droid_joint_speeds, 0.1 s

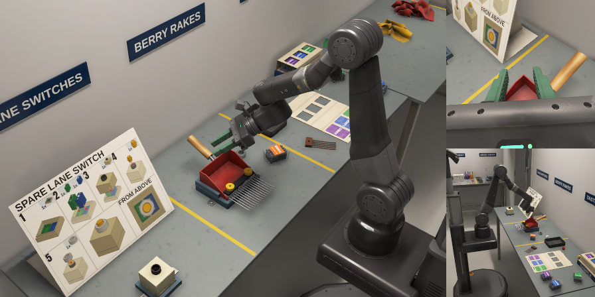R joints 2 30 98 80 43 69, 566 122 181, 53 65 -55, 77 -64 -2, 38. Torso joints 437. Base. Camera -202 979 1183, 49 -57 -66, -76 -65 0

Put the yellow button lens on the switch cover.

[0.45, 0.10, -0.10, -0.01, 0.01, 0.02, 0.65, 0.000, 0.000, 0.000, 0.00]
